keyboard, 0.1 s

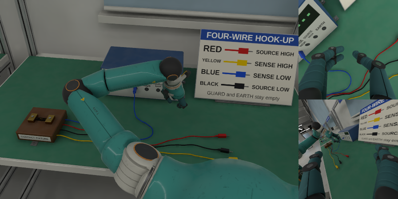R 532 589 695, -79 9 61, 60 37 71, 126, tips 0 -75 146, 12 74 147, -12 74 147. L 115 660 858, 16 88 44, 67 23 -71, 20, tips 0 19 146, 12 -18 147, -12 -18 146. Base. Camera 768, 1 60 80, 100 -2 0

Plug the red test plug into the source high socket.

L> d24 f1 s11 e6 j1
